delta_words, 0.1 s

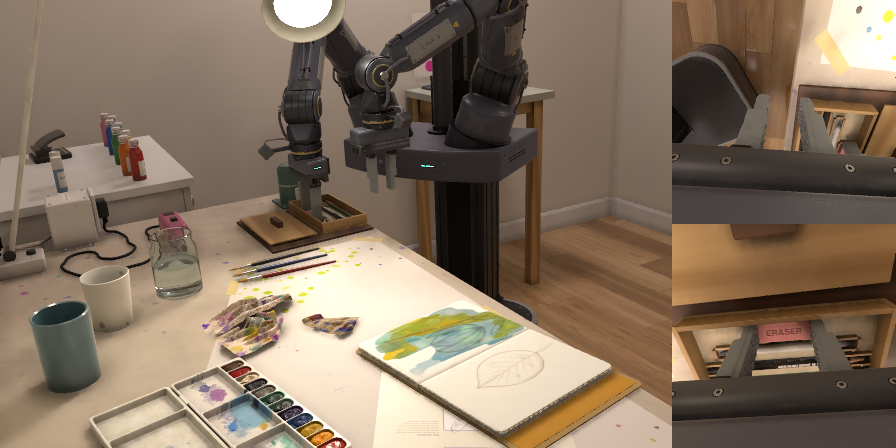R -88 452 1402, 0 100 0, -42 0 91, 48. L 64 387 1336, 0 100 1, -91 0 -42, 28. Base. Camera 482, -3 33 94, 100 8 0

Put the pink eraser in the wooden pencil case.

R up 1 tipaway 0 open 15 L tipaway 0 B500500500
